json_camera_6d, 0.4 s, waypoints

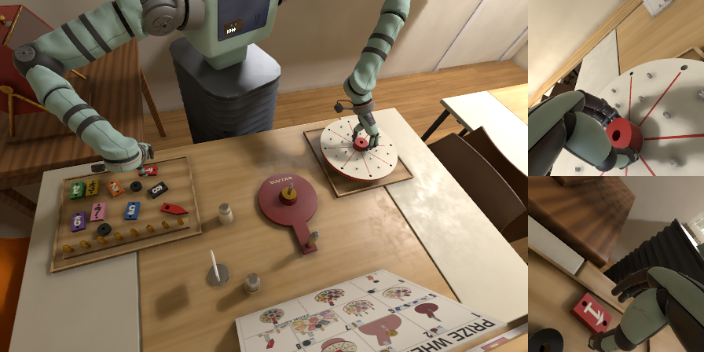R -367 -34 781, -6 55 83, -10 -83 54, 55, tips 13 5 104, 18 74 105, 3 73 105. L 331 -111 858, -7 55 83, -67 -64 37, 34, tips 13 -16 104, 19 -63 105, 3 -63 105. Base. Camera 706, 7 -55 -83
{"right": {"position": [-0.367, -0.034, 0.781], "rotation": [-0.993, 0.045, -0.107, -0.096, -0.834, 0.543], "gripper": 0.055, "thumb": [0.013, 0.005, 0.104], "index": [0.018, 0.074, 0.105], "middle": [0.003, 0.073, 0.105]}, "left": {"position": [0.331, -0.111, 0.858], "rotation": [-0.741, 0.529, -0.413, -0.668, -0.643, 0.374], "gripper": 0.034, "thumb": [0.013, -0.016, 0.104], "index": [0.019, -0.063, 0.105], "middle": [0.003, -0.063, 0.105]}, "base": [0.000, 0.000, 0.000]}

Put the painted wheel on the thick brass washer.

{"right": {"position": [-0.367, -0.034, 0.781], "rotation": [-0.993, 0.046, -0.106, -0.096, -0.834, 0.543], "gripper": 0.056, "thumb": [0.013, 0.005, 0.104], "index": [0.018, 0.073, 0.105], "middle": [0.003, 0.073, 0.105]}, "left": {"position": [0.265, -0.092, 0.795], "rotation": [-0.773, 0.497, -0.394, -0.631, -0.669, 0.393], "gripper": 0.019, "thumb": [0.015, -0.045, 0.094], "index": [0.017, -0.044, 0.100], "middle": [0.004, -0.051, 0.101]}, "base": [0.000, 0.000, 0.000]}
